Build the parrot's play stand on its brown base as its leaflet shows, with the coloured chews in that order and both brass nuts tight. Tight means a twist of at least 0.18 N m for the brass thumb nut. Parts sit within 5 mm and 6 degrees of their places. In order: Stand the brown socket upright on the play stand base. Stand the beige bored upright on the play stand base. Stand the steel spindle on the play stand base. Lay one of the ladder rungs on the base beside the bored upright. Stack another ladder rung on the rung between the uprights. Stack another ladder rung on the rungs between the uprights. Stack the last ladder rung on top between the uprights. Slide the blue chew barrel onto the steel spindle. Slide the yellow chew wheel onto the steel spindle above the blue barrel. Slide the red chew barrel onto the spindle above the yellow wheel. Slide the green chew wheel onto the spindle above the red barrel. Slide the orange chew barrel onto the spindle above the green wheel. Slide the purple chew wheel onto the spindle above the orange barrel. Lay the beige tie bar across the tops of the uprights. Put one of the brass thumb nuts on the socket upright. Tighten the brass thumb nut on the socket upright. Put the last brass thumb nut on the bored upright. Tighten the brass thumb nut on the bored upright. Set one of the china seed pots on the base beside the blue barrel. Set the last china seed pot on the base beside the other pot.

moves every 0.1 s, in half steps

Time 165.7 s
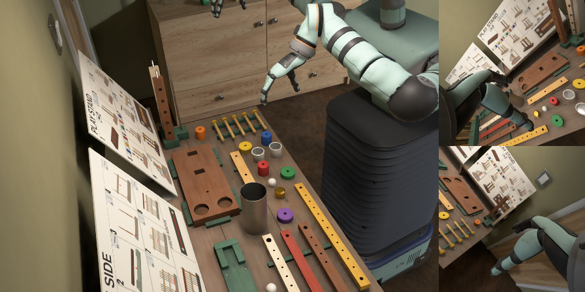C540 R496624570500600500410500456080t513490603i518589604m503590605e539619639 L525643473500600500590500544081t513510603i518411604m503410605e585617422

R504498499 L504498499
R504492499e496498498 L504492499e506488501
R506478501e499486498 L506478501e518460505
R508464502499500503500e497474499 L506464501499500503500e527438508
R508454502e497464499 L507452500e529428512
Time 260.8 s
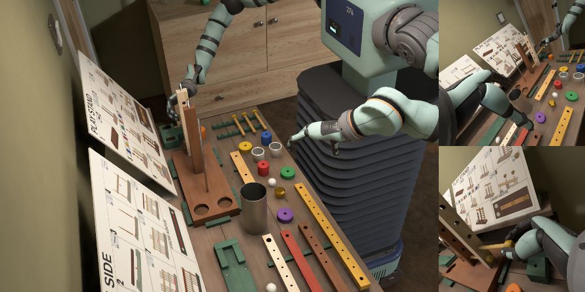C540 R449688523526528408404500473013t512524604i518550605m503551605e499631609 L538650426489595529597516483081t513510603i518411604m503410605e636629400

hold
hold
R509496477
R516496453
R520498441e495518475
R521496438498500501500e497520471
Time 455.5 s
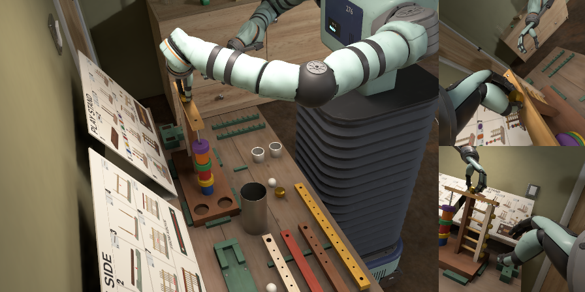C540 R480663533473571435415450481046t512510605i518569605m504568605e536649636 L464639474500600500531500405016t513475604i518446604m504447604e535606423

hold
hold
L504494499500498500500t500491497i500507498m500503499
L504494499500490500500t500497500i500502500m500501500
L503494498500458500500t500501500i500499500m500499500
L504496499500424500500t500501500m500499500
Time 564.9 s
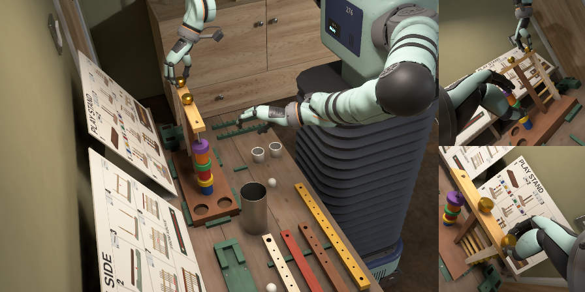C540 R458641497499600500418499443008t513530603i520552605m504549605e488594584 L504660463446579529583555504046t513490604i518431605m503431605e569594397

R501494502501498497500t504525488i497479491m500491496
R501494502501496497500t501509497i498493498m500497499
R502494503502496499500t499500500i501500500m500501500
R502496503502496499500t498499500i504499500m501503500
R504496502501496497500t498499500i501500500m501503500
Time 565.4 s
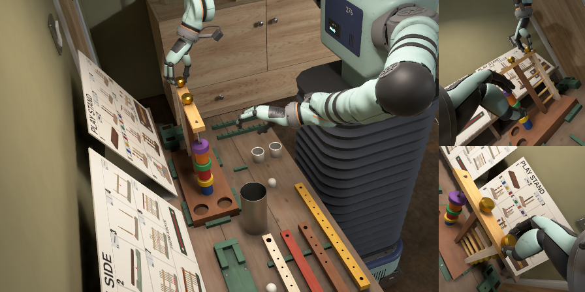C540 R458641497500600501419500441013t514527603i519555606m504550605e488594584 L504660463446579529583555504046t513490604i518431605m503431605e569594397

R504496502499494498500t499499499i501501499m501503500
R501496502500494500500t499495500i501505499m500507500
R501498502500492500500t499490500i500509499m499512500
R503498501500468500500t500490501i499507500m499510500
R502498503500444500500t500494501i498503500m499505500
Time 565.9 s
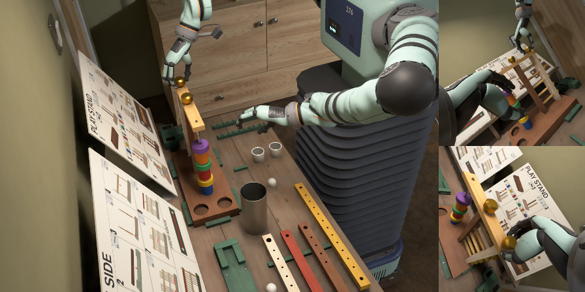C540 R458641496500600501428501430031t512519604i520562605m504562605e488596586 L504660463446579529583555504046t513490604i518431605m503431605e569594397

R501496504500434500500
R499496503498436501500
R501498502497460499500
R503498501500486500500
hold
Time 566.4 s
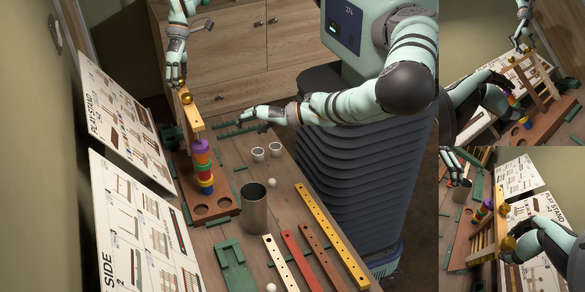C540 R458641497500600500464500407034t512516604i518563605m503563605e488602588 L504660463446579529583555504046t513490604i518431605m503431605e569594397

hold
hold
R502498503
hold
hold
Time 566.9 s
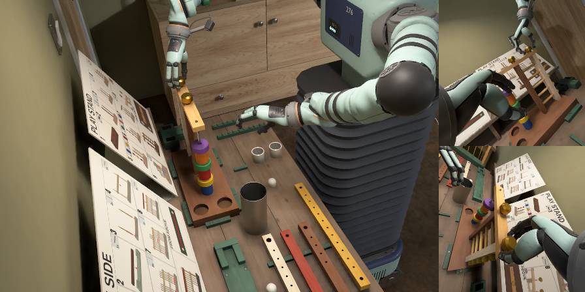C540 R458641497500600501463500407034t512516604i518563605m503563605e488602588 L504660463446579529583555504046t513490604i518431605m503431605e569594397

R502498503500502500500t500503500i500498500m500498500
R501498504499504498500t500508500i500493500m500492500
R501496504499504498500t500512500i500489500m500489500
R502496503500504500500t500511500i500490500m500489500
R503498501501504502500t500502499i499499500m501500500
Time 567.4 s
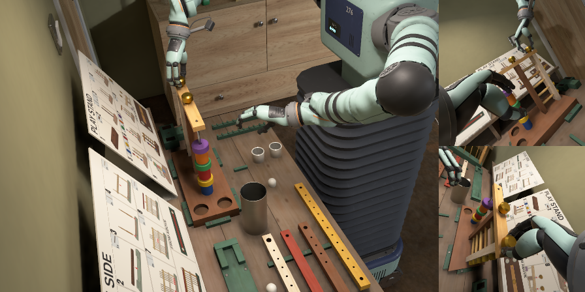C540 R458641497501600500460501408014t512526605i518554605m503552605e488601589 L504660463446579529583555504046t513490604i518431605m503431605e569594397

R501498502500506500500t502511495i499493497m500499498
Rt503523489i499485494m500496497
R502496503498504501500t504528486i499480491m500492496
R502494503498506501500m501492496
R504494502500508500500t504526487i499478490m501490496
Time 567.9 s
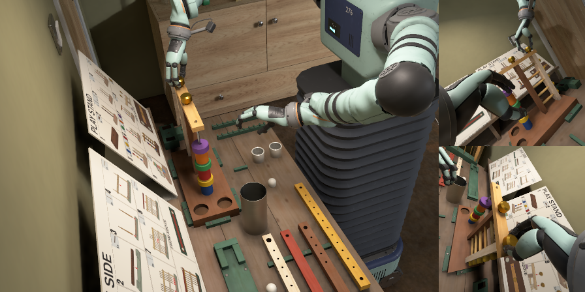C540 R457642497500600499456500410009t512531602i518553604m503552603e488601589 L504660463446579529583555504046t513490604i518431605m503431605e569594397

R504492502500516500500t504527486m501489496
R503492501502526499500i500477490
R503494501502532499500t504528485
R506494501503534501500t503523490i502479492m500492497
R504496502503534501500t502520492i500482493m500493497
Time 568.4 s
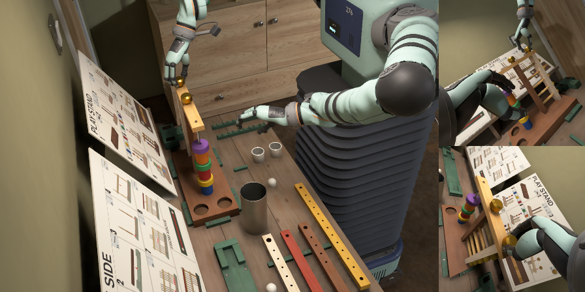C540 R458641497500600500434499425010t513530602i514554604m503551604e488598588 L504660463446579529583555504046t513490604i518431605m503431605e569594397

R504496502502534499500
R504494502502534499500i504481492
R504494502502530499500e500480478
R503494501500518500500
Ri497484494
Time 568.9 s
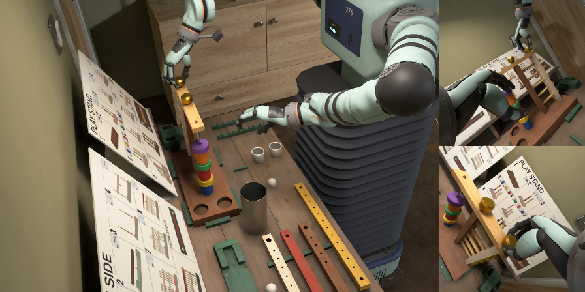C540 R458641496500600499418499443008t511531603i521552604m503551604e488593584 L504660463446579529583555504046t513490604i518431605m503431605e569594397

hold
hold
hold
hold
R503494505
hold
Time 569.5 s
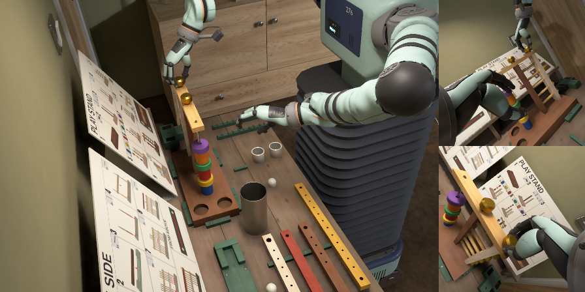C540 R458641497499600500418499443009t511531603i518553604m503552604e488593584 L504660463446579529583555504046t513490604i518431605m503431605e569594397

hold
hold
Rt502510496i499491497m501496498
R501494502501498497500t499500500i500499500m500499500
R501494502501496497500t500499500i500501500m500501500
R502494503500494500500t500499500i500502500m500502500
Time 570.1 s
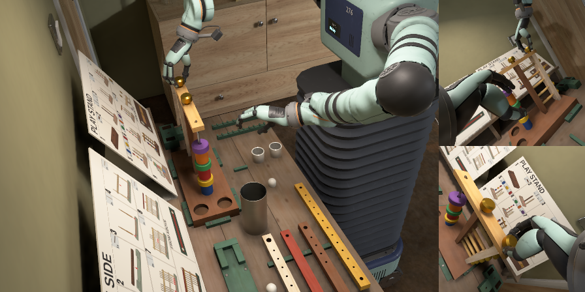C540 R458641497500600500419500441013t511528603i518555605m503553604e488594585 L504660463446579529583555504046t513490604i518431605m503431605e569594397

R502494503500494500500t500499500i500502500m500502500
R504494502500496500500t500498500i500502500m500503500
R503496501500496500500t501491500i500507500m500508500
R501496502500490500500t501488501i499509500m501509500
R501498502500468500500i499505500m501505501
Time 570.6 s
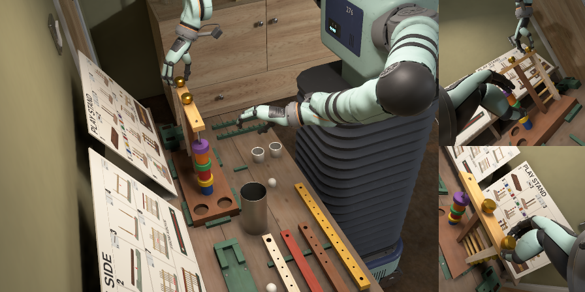C540 R458641497500600500425500434032t512518604i518564605m503562604e488594585 L504660463446579529583555504046t513490604i518431605m503431605e569594397

R502498503500444500500t501496501i499500501
R501498504500434500500i500498500
R501498504498436501500i500498500
R501496502498460501500
hold
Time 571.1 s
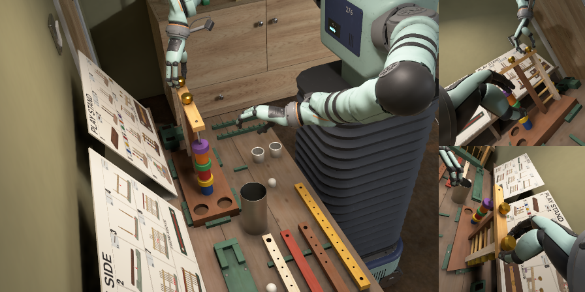C540 R457641497500600500463500407033t513516604i518562605m504562605e488601589 L504660463446579529583555504046t513490604i518431605m503431605e569594397

R503496501500498500500
hold
hold
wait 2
R503498501
R503500501
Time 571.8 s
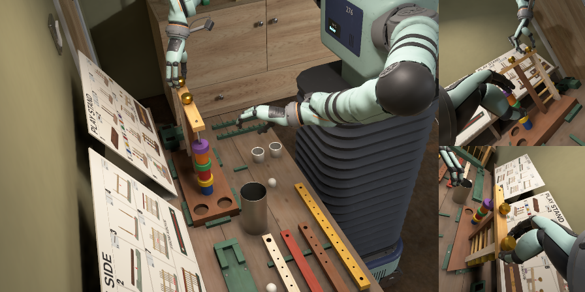C540 R458641497500600500464500407033t513516604i518562605m504562605e488601588 L504660463446579529583555504046t513490604i518431605m503431605e569594397

hold
hold
hold
R501498502500502500500t500506500i500495500m500494500
R502498503500504500500t500511500i500489500m500489500
R502496503500504500500t500512500i500488500m500488500
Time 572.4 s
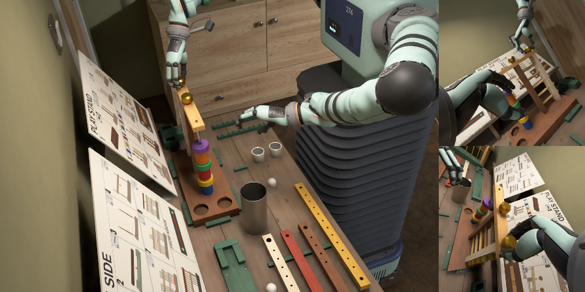C540 R458641497500600500462500408019t513523605i518555605m504555606e488601589 L504660463446579529583555504046t513490604i518431605m503431605e569594397

R504496502500504500500t500504499i500498499m500498499
R501498502500506500500t501514495i500492497m500497498
R501498502500506500500t503527487i499482492m500493495
R502496503500504500500t505534481i499476488m500488494
R502496503500504500500t505531483
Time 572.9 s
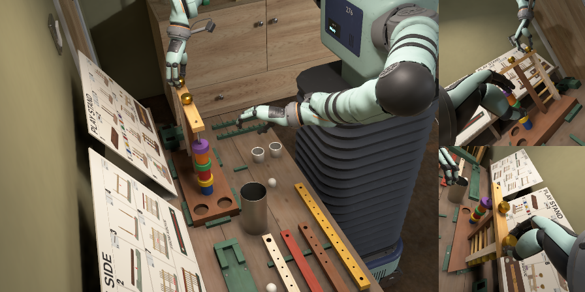C540 R457641497500600500458500409009t512530603i517553604m503551604e488601589 L504660463446579529583555504046t513490604i518431605m503431605e569594397

R504494502500504500500i499475488m501488495
R504494502502506499500
R502494503502518499500
R504494502500528500500t506531483
R503494501501532502500
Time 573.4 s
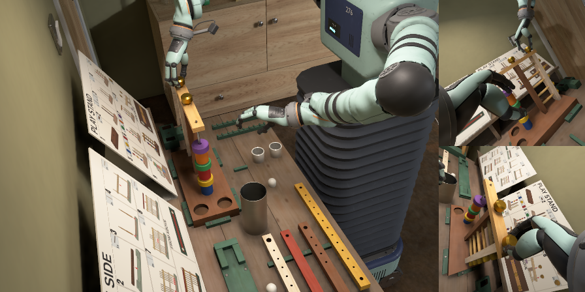C540 R458641497500600499447499415009t512530603i518553604m503551604e488599589 L504660463446579529583555504046t513490604i518431605m503431605e569594397

R503494501502534499500
R504494502502534499500
R504494502502532499500
R504496502502532499500
R504494502502532499500
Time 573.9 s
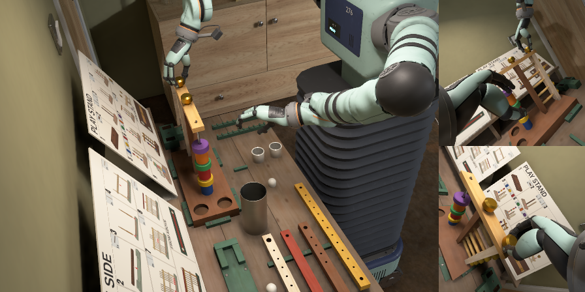C540 R458641496500600499423499436009t512530603i518553604m503551604e488595586 L504660463446579529583555504046t513490604i518431605m503431605e569594397

R504494502502520499500
hold
hold
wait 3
R505494504
hold
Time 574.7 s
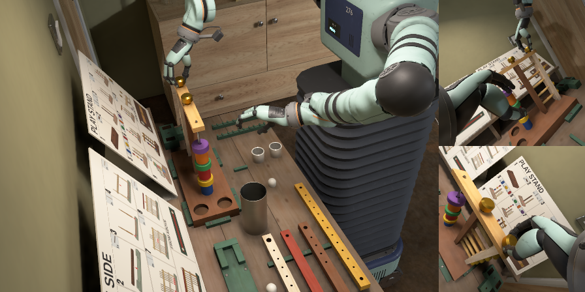C540 R458641496500600499418499443009t512530603i518553604m503551604e488593584 L504660463446579529583555504046t513490604i518431605m503431605e569594397

hold
hold
R502494503502498499500t503517493i499487495m500493497
Rt500499500i500499500m500499500
R501494502501496497500i500501500m500501500
R501494502501496497500t500499500i500501500m500502500
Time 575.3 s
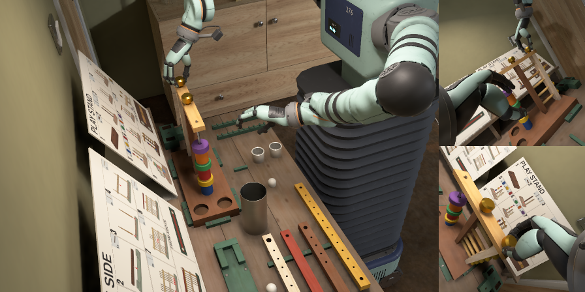C540 R458641496500600500419500441014t512527603i518555605m503553605e488593585 L504660463446579529583555504046t513490604i518431605m503431605e569594397

R502494503502496499500t500500499i500502500m500502500
R504494502500496500500t500499500i500502500m500503500
R503496501500496500500t500491500i500508500m500508500
R501498502500490500500t501488501i500510500
R501498502500468500500t501490501i500506500
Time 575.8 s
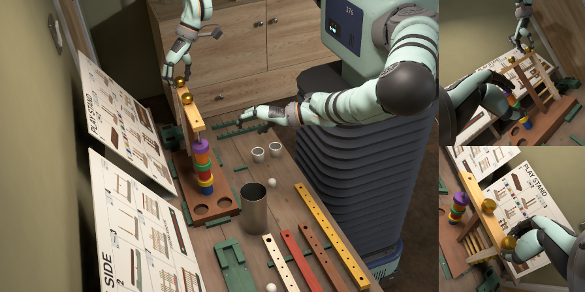C540 R458641496501600500425501434032t512518604i518564605m503561605e488594585 L504660463446579529583555504046t513490604i518431605m503431605e569594397

R502496503500444500500t501496501i500500501m500502501
R502498503500434500500i500497500
R501498504498436501500t500501500i500498500
R499496503498460501500
hold
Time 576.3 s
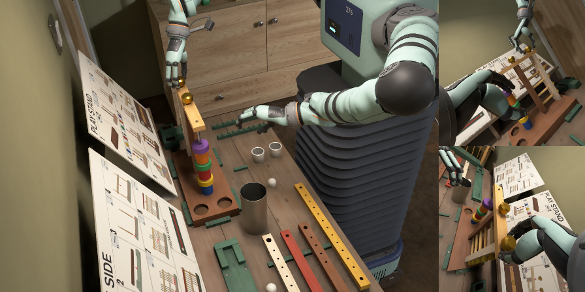C540 R458641497500600500462500407033t513516604i518562605m503562606e488601588 L504660463446579529583555504046t513490604i518431605m503431605e569594397

R504498499500498500500
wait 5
R501498502
hold
R501498502
hold
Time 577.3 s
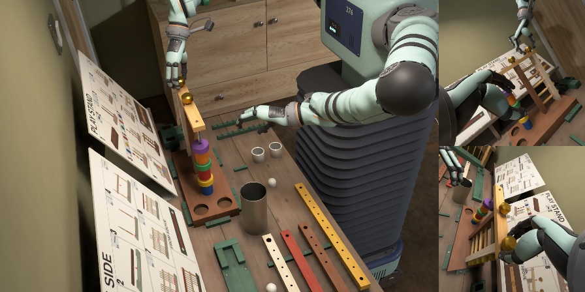C540 R458641497500600500463500407033t513516604i518562605m503562606e488601588 L504660463446579529583555504046t513490604i518431605m503431605e569594397

hold
Rt500502500i500497500m500497500
R502496503500502500500t500508500i500492500m500491500
R502496503500504500500t500511500i500488500m500487500
R502496503500506500500t500511500i500489500m500494500
Rt500504500i500494500m500494499
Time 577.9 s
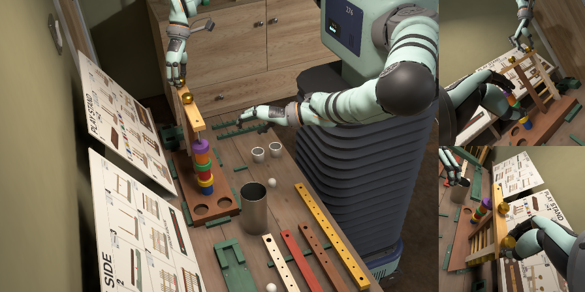C540 R458641497500600500460500408015t513525605i518553606m503552606e488601588 L504660463446579529583555504046t513490604i518431605m503431605e569594397

R501498502500504500500t500505498i499495498
R501498502500506500500t502520492i499485493m501492496
Rt505533483i498477488m501489494
R502496503500504500500t505535480i498475487m501488493
R504494502500508500500t505534481m501487494
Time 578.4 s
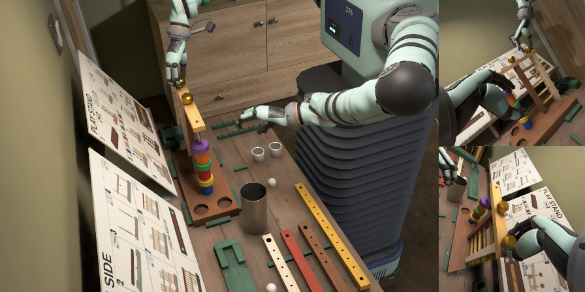C540 R457641497500600500456500410008t513529603i520550605m504549604e488600589 L504660463446579529583555504046t513490604i518431605m503431605e569594397

R504494502500518500500t505532482
R504494502500526500500m500487494
R506494501502532499500i496475487e501476490
R506494501502534499500
R504494502502534499500
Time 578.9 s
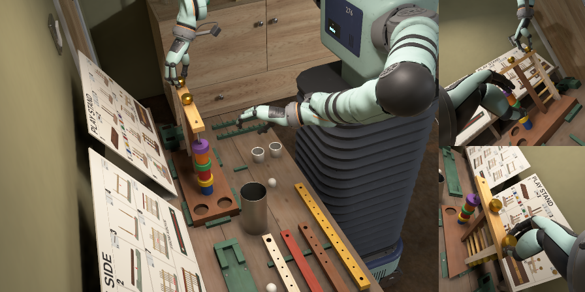C540 R458641496500600499434499425008t511529603i520551605m503549605e488596588 L504660463446579529583555504046t513490604i518431605m503431605e569594397

R504494502502532499500
R504494502502532499500
R502494503502532499500
R502494503502520499500
hold
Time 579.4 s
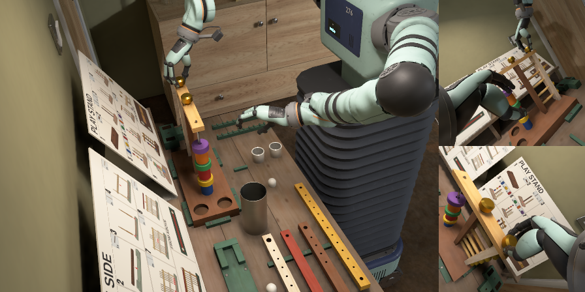C540 R458641496499600499418499443008t511529603i520551605m502549605e488592585 L504660463446579529583555504046t513490604i518431605m503431605e569594397

hold
Rt509531483i497474487
Rt507524489i497480491m501490496
R501494502503500498500t502509497i499493498m501497499
R501496502503498498500t499500500i501500500m500501500
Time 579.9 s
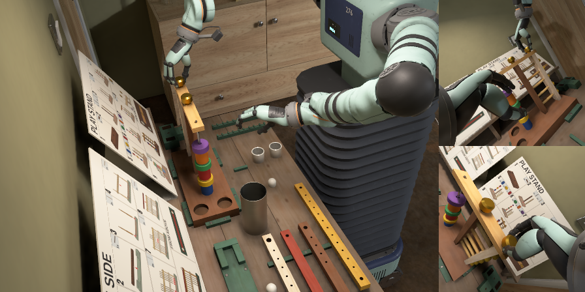C540 R458641496500600500418500442010t512528603i519552605m502549605e488592584 L504660463446579529583555504046t513490604i518431605m503431605e569594397

R504496502502496499500t499499500i502500500m500502500
R504496502500496500500t499499500i501501500m500502500
R501496502500496500500t499499499i500501499m500503499
R501496502499496498500t499495500i500505500m500508500
R501496502499494498500t501490501i500510500m500512500
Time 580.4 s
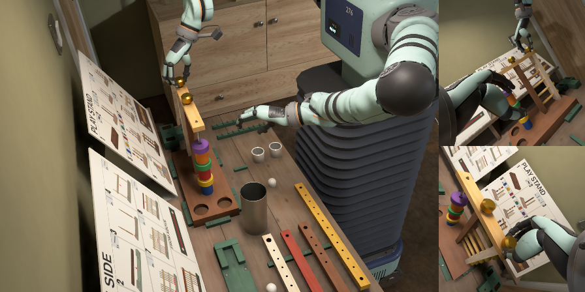C540 R458641496500600500421500439020t511523603i520557605m502555605e488593585 L504660463446579529583555504046t513490604i518431605m503431605e569594397

R501496502500490500500t502488501i499508500m501509500
R502498503500468500500t502494501i498504500m501505500
R502498503500444500500t501499500
R502498503500434500500t500501500
R502498503500436500500
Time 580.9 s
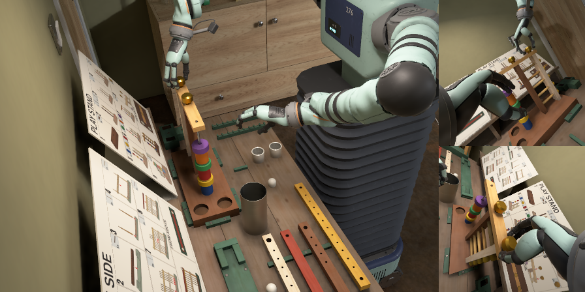C540 R458641496501600501453501412034t513516604i518563605m503562605e488598588 L504660463446579529583555504046t513490604i518431605m503431605e569594397

R501496502498460501500
hold
R503496501500498500500
hold
hold
hold
